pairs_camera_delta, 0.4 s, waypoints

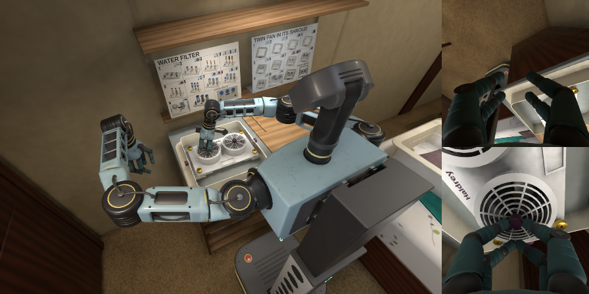R -81 0 1006, -20 69 69, 2 71 -70, 16, tips 18 -15 131, 19 17 131, -19 6 128, -19 -5 127. L -307 80 853, 23 69 69, 8 -72 69, 32, tips 19 24 131, 19 -24 131, -19 -24 131, -19 24 131. Base. Camera 828, -6 -69 -72

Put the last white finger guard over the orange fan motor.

R: position x=+1 y=+11 z=+10 grip=-15 thumb thumb_x=+0 thumb_y=+15 thumb_z=-6 index index_x=+1 index_y=-23 index_z=-10 middle middle_x=+0 middle_y=-11 middle_z=-5 ring ring_x=+0 ring_y=+11 ring_z=-5 | L: position x=+0 y=+0 z=+0 grip=+1 thumb thumb_x=+0 thumb_y=+0 thumb_z=+0 index index_x=+0 index_y=+0 index_z=+0 middle middle_x=+0 middle_y=+0 middle_z=-1 ring ring_x=+0 ring_y=+0 ring_z=+0 | base forward=+0 left=+0 turn_left=+0.0
